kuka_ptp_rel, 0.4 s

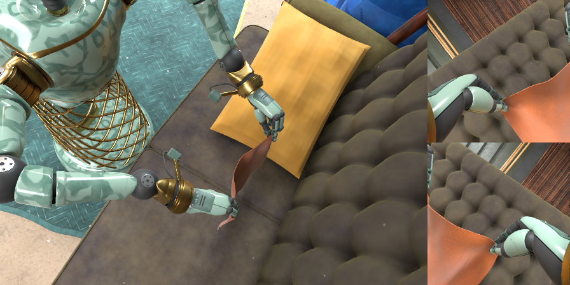R joints 119 41 50 93 26 22 -75, 574 -141 688, 49 28 -83, 84 9 53, 0, tips 12 36 105, 14 46 106, 5 38 53. L joints 136 -4 9 92 -13 26 18, 575 60 688, 49 -28 -82, -84 9 -53, 0, tips 13 -36 105, 13 -47 106, 5 -38 52. Torso joints 325. Camera 539 -311 1317, -11 41 -91, 86 49 12

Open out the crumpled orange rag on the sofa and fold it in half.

R: GRIP(0.1)
